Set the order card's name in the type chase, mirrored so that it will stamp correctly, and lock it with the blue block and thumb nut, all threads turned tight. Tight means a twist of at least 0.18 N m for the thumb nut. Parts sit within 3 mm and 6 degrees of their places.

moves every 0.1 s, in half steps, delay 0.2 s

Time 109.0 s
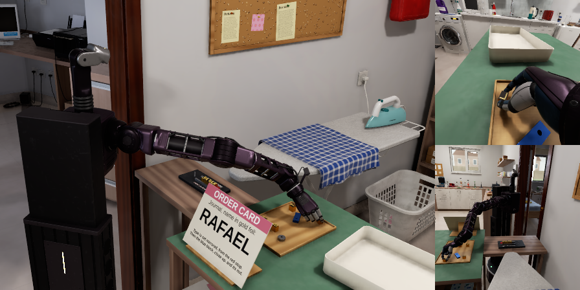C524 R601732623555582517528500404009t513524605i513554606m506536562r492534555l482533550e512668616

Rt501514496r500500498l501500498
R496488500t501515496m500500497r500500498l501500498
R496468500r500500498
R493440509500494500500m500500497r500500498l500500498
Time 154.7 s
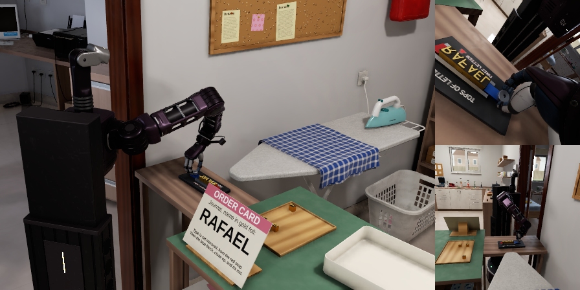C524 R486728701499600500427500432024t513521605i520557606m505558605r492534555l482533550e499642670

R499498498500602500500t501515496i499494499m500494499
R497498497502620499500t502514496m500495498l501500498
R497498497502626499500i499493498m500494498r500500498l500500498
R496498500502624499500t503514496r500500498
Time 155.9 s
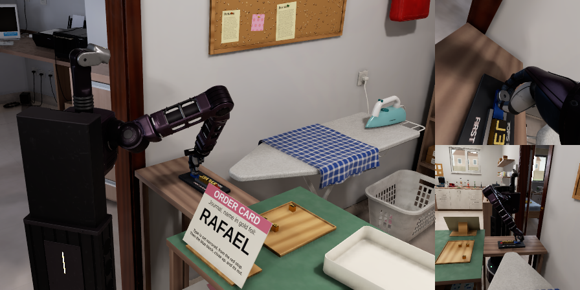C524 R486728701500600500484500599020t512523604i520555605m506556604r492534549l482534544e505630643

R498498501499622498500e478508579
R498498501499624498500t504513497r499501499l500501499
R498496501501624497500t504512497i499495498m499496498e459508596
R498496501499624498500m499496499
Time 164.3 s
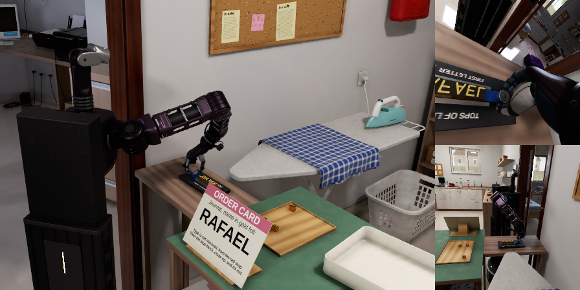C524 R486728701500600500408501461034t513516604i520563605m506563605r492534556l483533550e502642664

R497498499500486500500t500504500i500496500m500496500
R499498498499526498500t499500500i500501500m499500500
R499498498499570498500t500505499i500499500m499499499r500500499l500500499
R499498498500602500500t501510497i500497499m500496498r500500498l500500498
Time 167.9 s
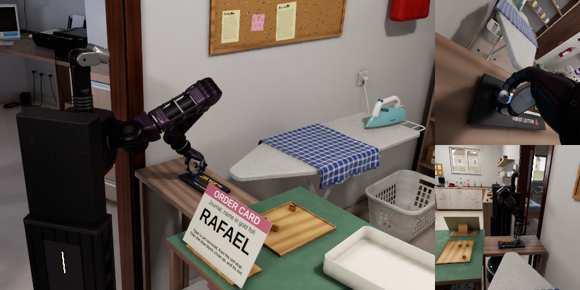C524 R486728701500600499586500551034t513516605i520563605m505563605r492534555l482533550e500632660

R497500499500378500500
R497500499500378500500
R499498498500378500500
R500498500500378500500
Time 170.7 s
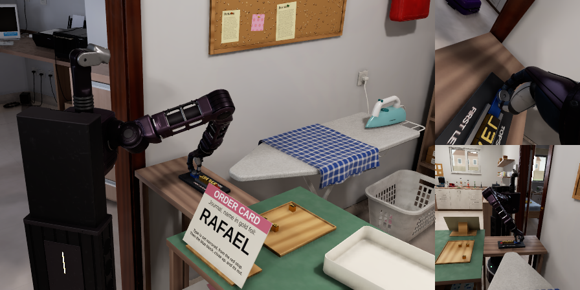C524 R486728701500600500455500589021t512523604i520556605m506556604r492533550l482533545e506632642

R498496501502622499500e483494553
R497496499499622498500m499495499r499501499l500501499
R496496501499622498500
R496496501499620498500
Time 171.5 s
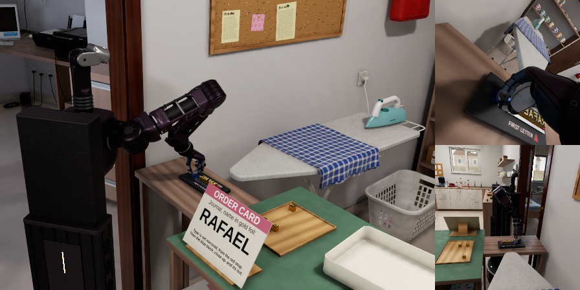C524 R486728701499600499593501537020t514523604i520556605m505555605r491535548l482534543e498634666

R498496501502546499500t500498500i500502500m500503500r500499501l500499500
R497498499500520500500t501497500i500505500m500504500
Rt501495500i500506500m500506500r500500502l501500501
Rt501495500i500504500r500500503l501499504
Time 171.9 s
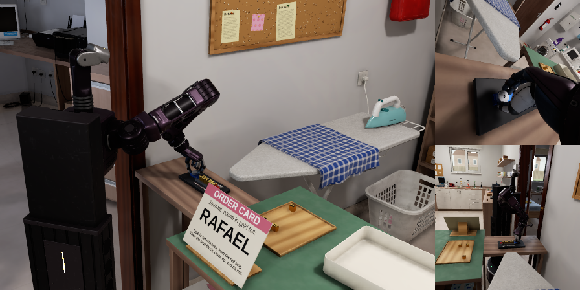C524 R486728701500600500599500490025t512520604i520558605m505557605r491535548l481534543e495635672

Rt500497500
R498498501500496500500r500499505
R498500501500484500500m501501500
R497500499500464500500r500500504l500500501
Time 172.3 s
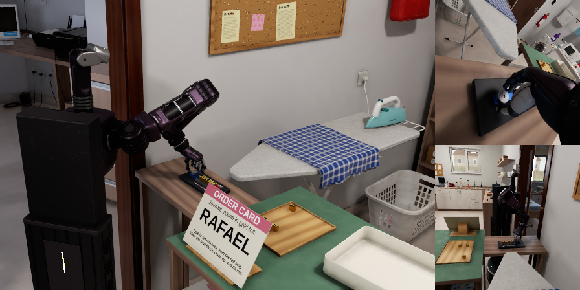C524 R486728701500600500599500489034t513516604i520562605m505562605r491534551l482533546e495635672

R497500499500430500500r500500502l500500501e516488468
R498498501500398500500l500500501
R497498499500380500500l500500501
R497498499500378500500l500500501e543492407
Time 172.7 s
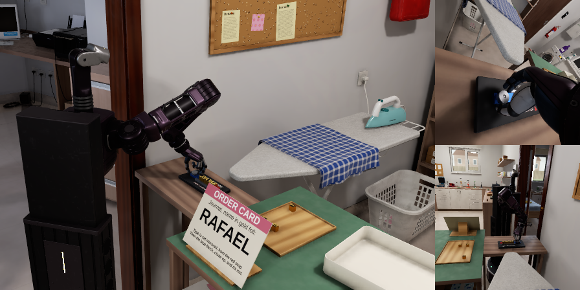C524 R486729701500600499598501522035t513515604i520562605m506563605r492534555l482533548e498633666

R497500497500378500500l500500501e537490403
R497500499500376500500l500500501e525488412
R497500499501376502500l501500501
R498498501500378500500
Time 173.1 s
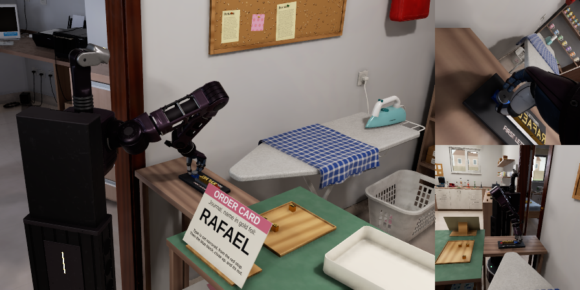C524 R486728701500600499550501587035t513515604i520563605m506563605r492534555l482533549e504631649

R498498501500378500500
R500500500500376500500l500500501
R499500498500378500500
R502500499500378500500e514544514
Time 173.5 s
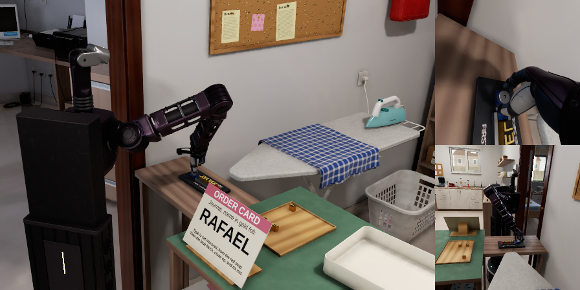C524 R486728701501600500469500595035t513515604i520563605m506563605r492534555l482533549e506632642

R500500500498378501500
R502500499498380501500
R498498501498378501500
R496498501498378501500
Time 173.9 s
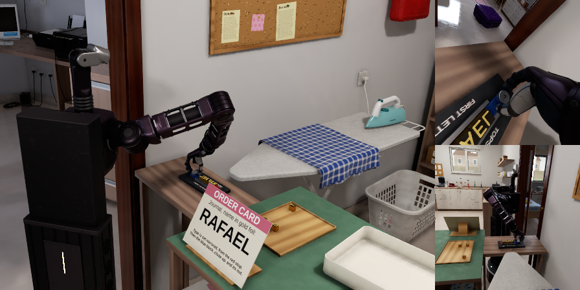C524 R486728701501600500409501541035t513515604i520563605m506563605r492534555l482533550e508640648

R496500501500378500500
R496500500500384500500t500505500i500496500m500495500
R497498499500408500500
R497498499497438499500t500505500i500496500m500495500
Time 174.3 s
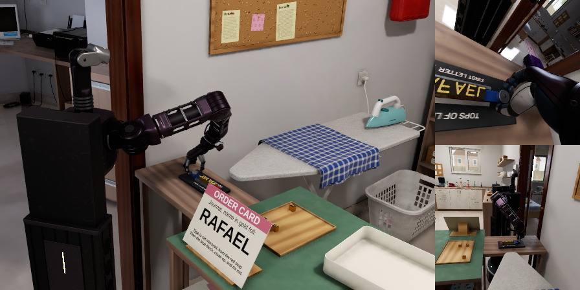C524 R486729701500600501408500461035t513516604i520562605m506563605r492534555l482533550e502642665

R497498499499470498500t500504500i500496500m500496500
Rt500501500i500500501m500499500
Rt500506499i500498500m500497499r500500499l500500499
Rt500512497i499495499m499495498r500500497l500500498
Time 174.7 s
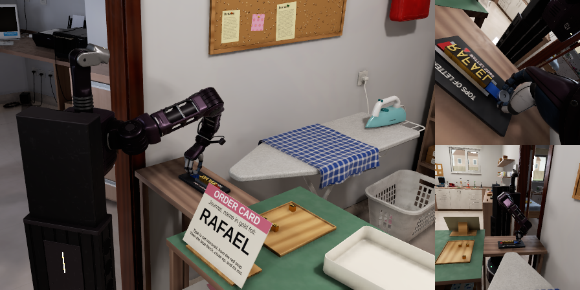C524 R486728701500600500429500429024t513521605i520557605m506557605r492534555l482533550e498642670

Rl501500498
R497498499500510500500t501517495i499493498m499492497l501500498
R497498499500524500500t502521492i499490497m500490496r500500498l501500498
R497498499500550500500t501518494i499491497m500491497r500500498
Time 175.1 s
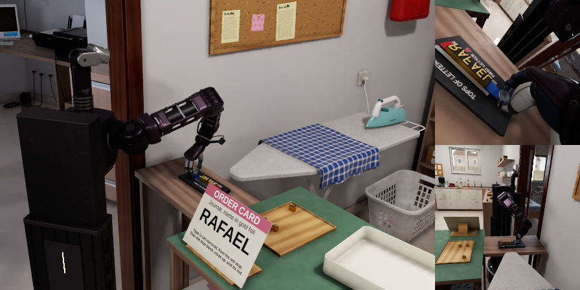C524 R486728701500600500429501429021t513523604i520556605m505556605r492534553l482533548e499642670

R497498499500580500500m500491497r500500498l500500498
R497498499500602500500r500500498l500500498
R497498499502610499500t502518494r500500498
R497498499502610499500
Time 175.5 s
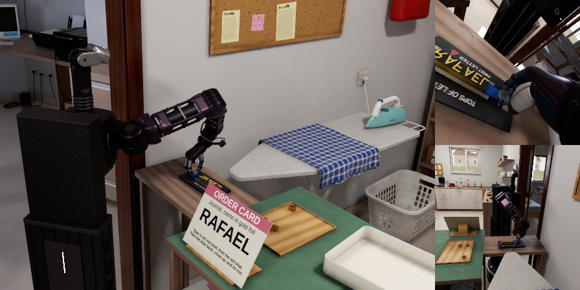C524 R486729701501600500407500462019t513524604i520556605m505555605r492533551l482533546e503642661

R497498499503608501500t502521493i499490497m500490496r500501498l500501498
R497498499501608502500t503524492i498489497m500488496
R498498501501608502500t503526490i498487496m500487495
R496498501500608500500i498488496r500501499l500501499
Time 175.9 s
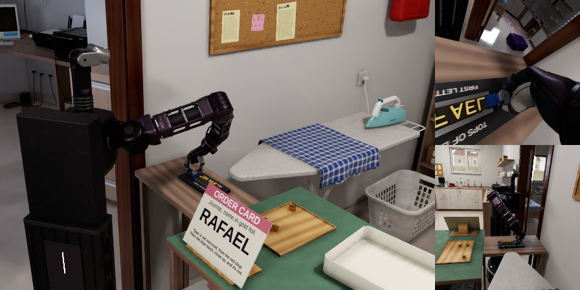C524 R486729701501600500407500536019t513524604i520555605m505555605r492534548l482534544e508639646

R496498501500610500500
R498498501500608500500
R498498501500610500500e487474511
R498498501499608498500t505527489r499501500
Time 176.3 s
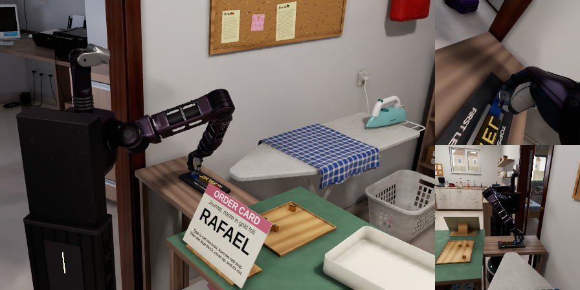C524 R486729701500600500455500589019t512523604i520555605m506555605r492535547l482535543e507632641

R499498503499608498500
R499498503499608498500e487504556
R499496503500608500500
R499498503499608498500e474508580
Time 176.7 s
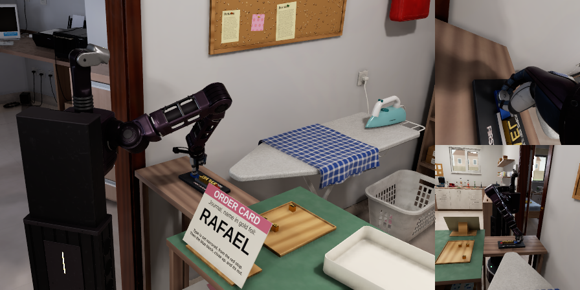C524 R486729701499600499528501596019t512524604i520555605m506555605r491536547l482535543e504631649

R499498503499608498500
R498498501501594497500e466504575
R498496501502568499500
R498496501500548500500
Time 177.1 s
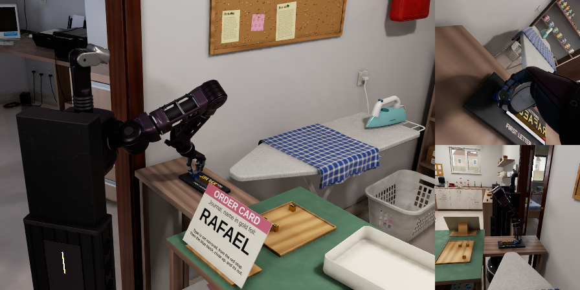C524 R486729701499600499585501553019t513524604i520555605m506555605r491536547l482535543e499633663

R498498501500540500500
R498498501500538500500
R498496501500538500500
R500496500500540500500
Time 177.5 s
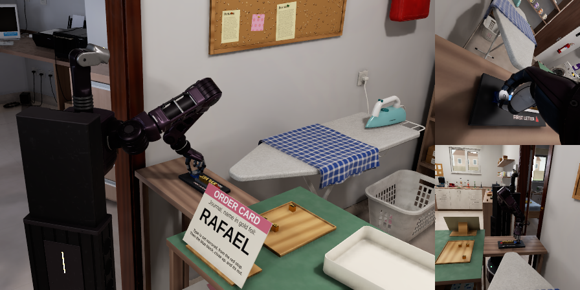C524 R486729701499600500598501521019t513524604i520555605m506555605r491536547l482535543e496633669

R500498500500540500500
R500498500502534499500
hold
hold
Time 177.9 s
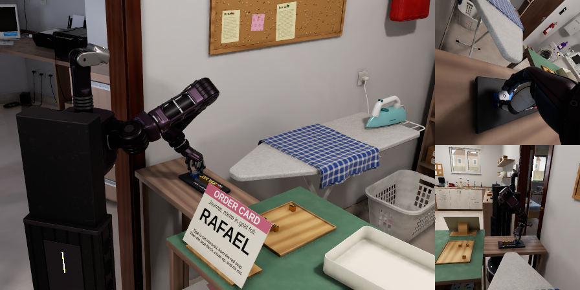C524 R486729701499600500600501494019t513523604i520555605m506555605r491536547l482535543e494634672

hold
R500496500499508498500
R500496500499516498500
R500498500500522500500
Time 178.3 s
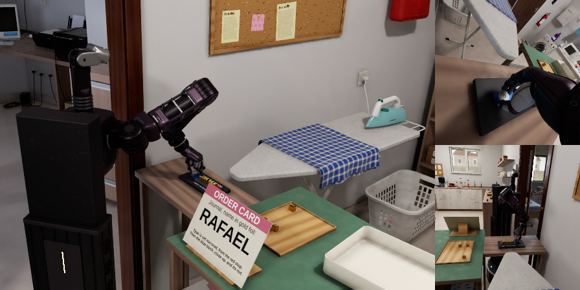C524 R486729701499600500599501487019t513523604i520555605m506555605r491536547l482535543e494635673

R500498500500522500500e489492510
R500496500500522500500e480486516
R500496500500522500500
R500496500500522500500t506527489m499487494
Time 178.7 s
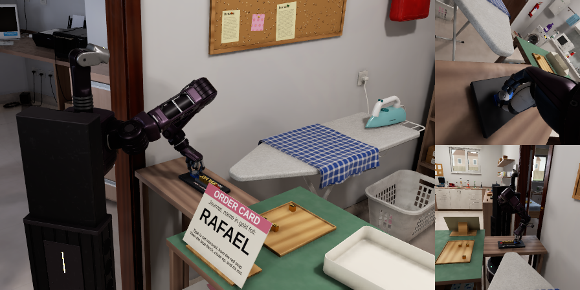C524 R486729701500600500596500473019t512523604i520555605m506555605r491536547l482535543e491634675

R499496498502522499500
R499496498502522499500
R499498498500520500500
R500498500500514500500
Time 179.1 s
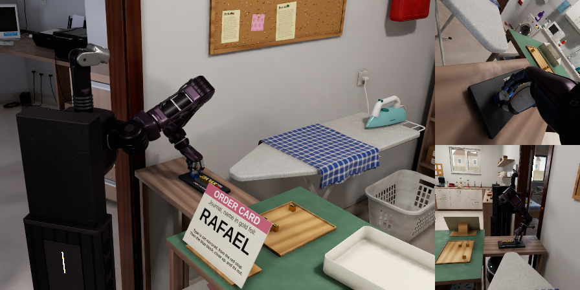C524 R486729701499600500591501458019t512523604i520555605m506555605r491536547l482535543e490634677

hold
R499496498
hold
hold
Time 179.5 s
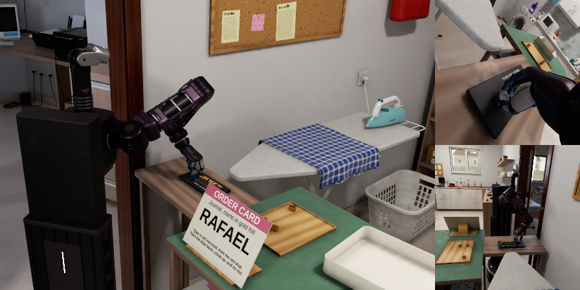C524 R486729701499600500588501453019t512523604i520555605m506555605r491536547l482535543e490635677

Rt504514496i499494499m499493498
Rt499500500i500499500m500499500
Rt500498500i500502500m500502500
Rt500497500i500504500m500504500
Rt501493500i500508500m500508500r500500501l500500501
Rm500506500r500499504l501498502
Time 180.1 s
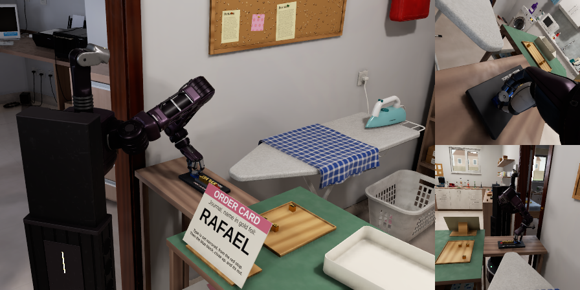C524 R486728701499600500588501453024t511520605i520557605m505557605r491536547l482535543e490634677

Rt501496500i500503500r500499503l501498504
Rt501500500r500499505l500499503
R498500501500492500500r500499504l500500502
R498500501500476500500t500501500r500499504l500501503
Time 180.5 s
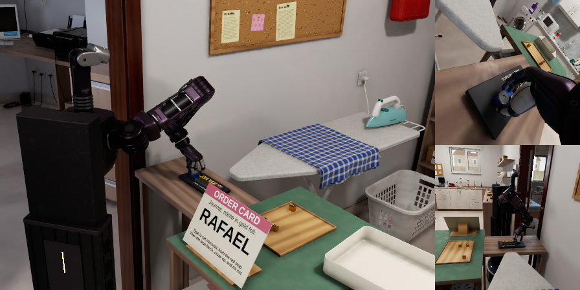C524 R486728701499600500588501453035t512515605i520563605m505563605r491534551l482533546e490634677

R497500499500446500500r500500502
R499500498500414500500l500500501
R497498499500390500500r500500501l500500501e537496450
R497498499500382500500
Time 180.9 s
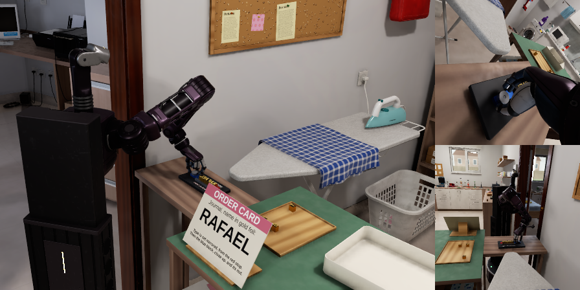C524 R487729701499600500599501484035t513516605i520562605m505563605r491534555l482534549e491632675

R497498499502380499500
R497500499502380499500
R496498500500380500500l501499500e541494404
R497498499500378500500e530490408
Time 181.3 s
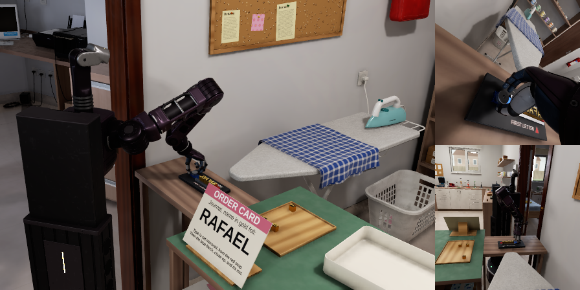C524 R486729701500600499580501561035t513516605i520562605m505563605r491534556l482534549e500632660

R497498499500394500500t500505500i499495500m500495500l501499501
R499500498500422500500
R500500500500454500500t500505500i500495500m500495500
Rt500501500i501500500m500499500
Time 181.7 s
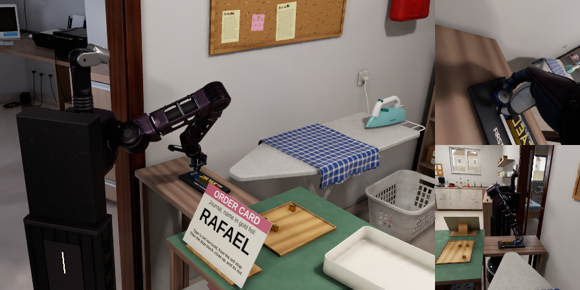C524 R486728701500600499521501598028t513519605i520559605m505559605r491534556l482532550e505630646

Rt500506499i500498500m500497499r500500499l500500499
Rt501511497i499495499m500495498r500500497l500500498
Rt501516495i499492498m500493497
Rt501514496l501500498
Rm499494498r500500498l501501498
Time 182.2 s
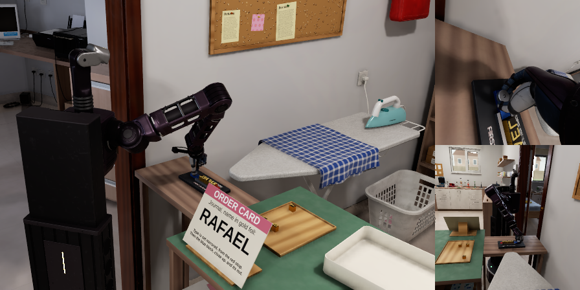C524 R486729701500600499512501599021t513522604i520557605m505556605r491534554l482533549e505631645

Rr500500498
R499498503r500500498l500500498
Rt502514496r500500498l500500498
hold
Rr500500498l500500498
hold
Rt502517495i499492498m500493498r500501498l500501499
R499498503500506500500t503526490i498488496m500489496
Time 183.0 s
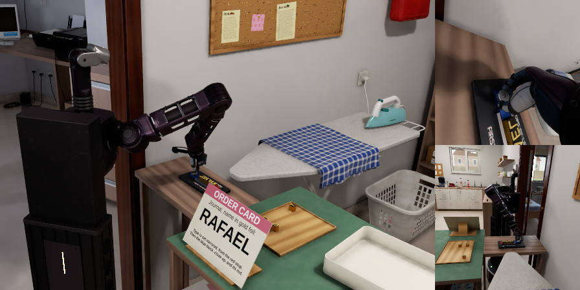C524 R486729701500600499513501599020t513523604i520556605m505555604r492533549l482533544e505631645

R499498503500512500500t503527490l500501499
R498498501500520500500t503528489i498487496m500488496r500501499l500501499
R498498501502528499500t504528489
R498498501502532499500m499488495r500501499e494502519
R499498503500534500500t506528489r500501499
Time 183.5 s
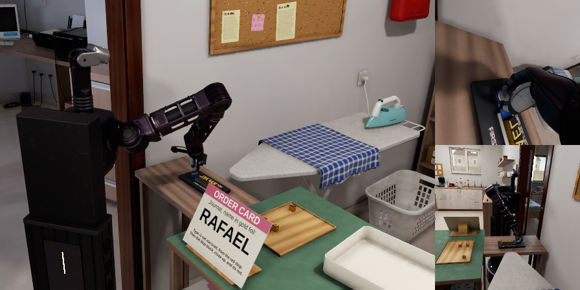C524 R486729701500600499522501598019t511523604i520555605m506555605r492535548l482535543e505631646

R499498503500536500500
R499498503500536500500
R499498503500536500500t510528489
R499498503500534500500
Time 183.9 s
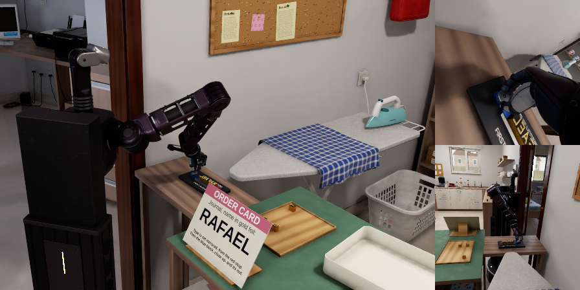C524 R486729701500600500544500590018t508523604i521554605m504554605r492536547l482535543e504631650

R499498503499532498500
R500498500499530498500
R500498500500532500500t511528488
R500498500500532500500
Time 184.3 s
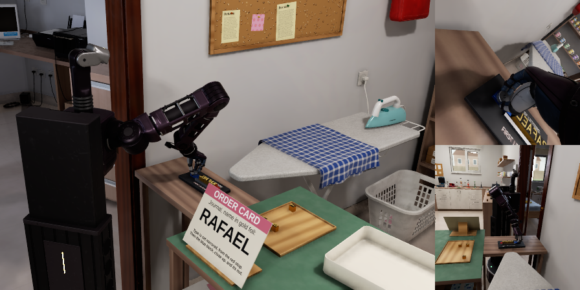C524 R486729701500600499562500578018t509523604i521553605m504554605r492536547l482535543e503632655

R500498500500524500500
R500498500500516500500
R500498500500512500500
R500498500500512500500e490496514
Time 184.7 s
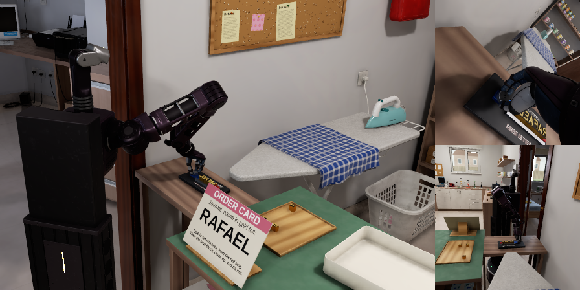C524 R486729701500600499575501566018t509524604i521553605m505555605r492536547l482535543e502633658

R500498500500512500500t512528489
R500498500500512500500
R497500499500500500500
hold
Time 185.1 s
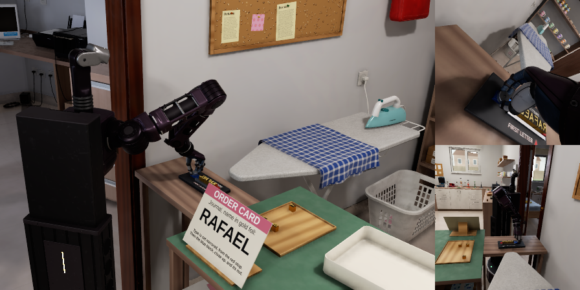C524 R486729702499600500579501561018t510524604i521553605m505555605r492536547l482535543e500632660

hold
Ri497488495m500486494
hold
Rt510524490i497489496m500488495
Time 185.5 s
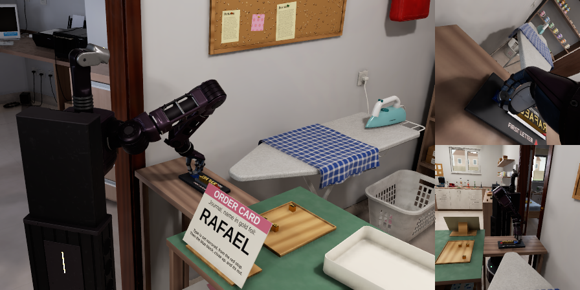C524 R486729701499600499578501562018t511524604i521554605m505556605r492536547l482535543e501632660

Rt504510497i498496499m500495498
Rt500499500i500501500m500501500
Rt500497500i500503500m500503500
Rt501496500i501504500m500504500
Rt501491500i500510500m500509500r500500502l500499503
R498498501t501492500i499508500m500506500r500499503
Rt501496500i499505500m500503500r500499506l501499505
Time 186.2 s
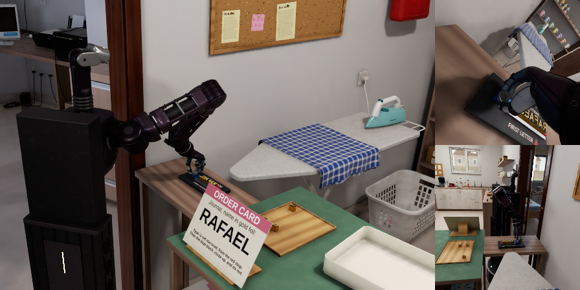C524 R486729701499600499579501562026t511520604i521558605m505560605r492536547l482535543e500632660

Rr500499505
Rl500500502
Rr500500502l500500501
Rr500500502l500500501
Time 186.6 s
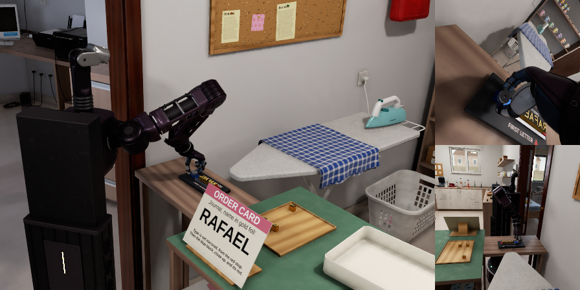C524 R486729702499600499579501562038t512514604i521564605m505565605r492534553l482534548e500632660

hold
Rl500500501
hold
hold
R497500497l500499501
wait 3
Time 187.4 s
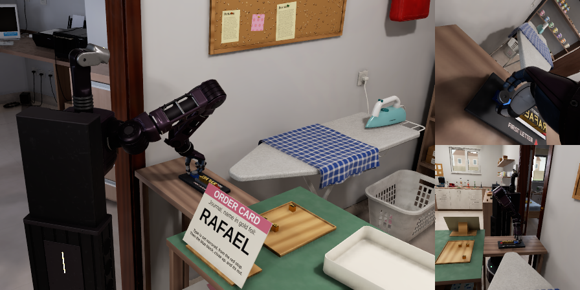C524 R486729701499600499579501562038t512514604i521564605m505564605r492534555l482533550e500632660

R499476498
R500450500502500499500t500494500i499506500m500506500
R505420509507500495500t500490500i499510500m500510500e503462445
R509404518514500491500e503462439
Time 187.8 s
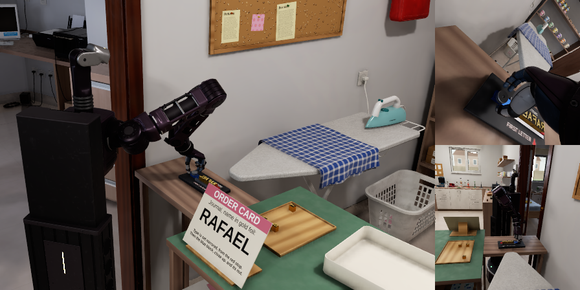C524 R486724701499600500579501562040t512513604i520566605m505566605r492534555l482533550e500629657

R512404521515500488500
R512416521515500488500
R509438518514500491500
R507458514510500492500
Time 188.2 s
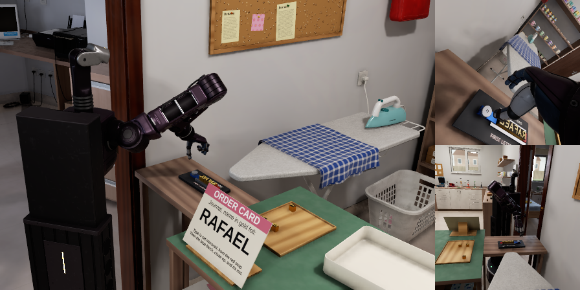C524 R489707705506599509578490561057t512505604i520574605m505574605r492534555l482533550e500621647

R503480508
hold
R498498501
hold
